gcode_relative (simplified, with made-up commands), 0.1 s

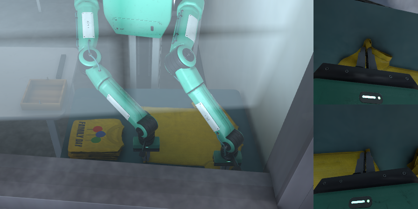R 636 132 15, 0 0 -100, 17 -99 0, 3. L 653 474 15, 0 1 -100, 16 -99 -1, 4. Base. Camera 1554 274 1230, -72 -8 -69, -14 99 3

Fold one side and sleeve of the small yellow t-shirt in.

T1 G91 G1 X0.0 Y0.0 Z0.0 A0.0 B0.0 C0.0 S1.7
T2 G91 G1 X0.0 Y0.0 Z0.0 A0.0 B0.0 C0.0 S0.0
